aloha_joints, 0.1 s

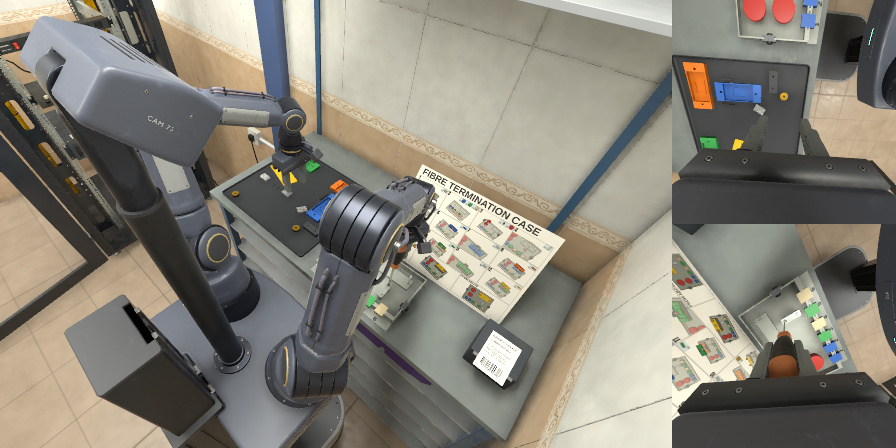R joints -50 26 -41 105 -4 59 127, 418 -140 186, 0 0 -100, -91 41 0, 29. L joints 21 9 34 107 -26 73 -67, 382 221 233, -1 0 -100, -100 0 1, 46. Torso joints 575. Base. Camera -74 -364 902, 48 44 -76, 69 -72 2
[0.366, 0.156, 0.596, 1.871, -0.451, 1.267, -1.174, 0.42, -0.868, 0.453, -0.718, 1.829, -0.063, 1.029, 2.221, 0.26, 0.575, 0.000, 0.000, 0.000]

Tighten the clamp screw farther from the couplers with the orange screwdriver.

[0.366, 0.154, 0.597, 1.872, -0.451, 1.267, -1.175, 0.42, -0.874, 0.443, -0.717, 1.822, -0.070, 1.046, 2.216, 0.00, 0.575, 0.000, 0.000, 0.001]
